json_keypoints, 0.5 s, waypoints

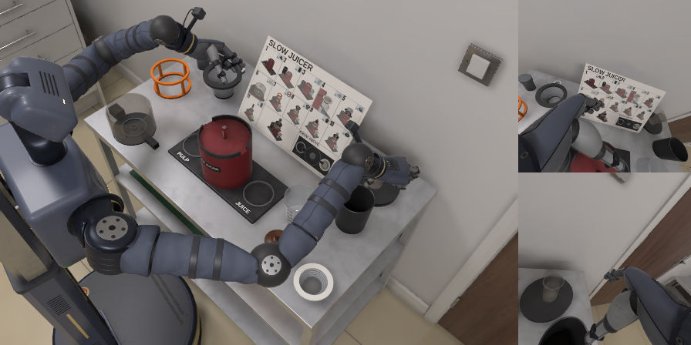R 749 -391 223, 19 8 -98, 89 -42 14, 96, tips 15 -12 123, 24 105 124, 6 106 125, -10 40 66, -22 39 60. L 575 78 341, 24 -74 -63, -80 -52 29, 96, tips 15 12 123, 21 -106 124, 4 -106 125, -13 -107 122, -28 -104 102. Base. Camera 34 -786 1245, 35 48 -80, 81 -59 1
{"right": {"points": [725.5, -400.5, 340.1, 697.0, -366.5, 214.5, 800.7, -415.7, 231.2], "thumb": [15.1, -12.3, 123.0], "index": [23.9, 105.4, 124.3], "middle": [5.9, 106.3, 125.3], "ring": [-9.7, 39.7, 65.9], "little": [-21.5, 39.3, 59.5]}, "left": {"points": [545.8, 166.7, 417.4, 527.9, 48.5, 358.5, 621.3, 108.3, 324.4], "thumb": [15.0, 12.0, 123.1], "index": [21.1, -105.6, 124.2], "middle": [4.0, -106.2, 125.3], "ring": [-12.6, -106.9, 121.5], "little": [-28.2, -104.4, 102.2]}, "base": [0.0, 0.0, 0.000]}

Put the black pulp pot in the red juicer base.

{"right": {"points": [727.8, -396.2, 326.1, 688.0, -351.2, 207.1, 790.6, -405.4, 208.9], "thumb": [14.9, -12.0, 123.1], "index": [23.1, 105.7, 124.2], "ring": [-9.7, 39.7, 65.8], "little": [-21.0, 39.2, 60.2]}, "left": {"points": [545.7, 166.7, 417.6, 527.8, 48.5, 358.7, 621.1, 108.2, 324.6]}}
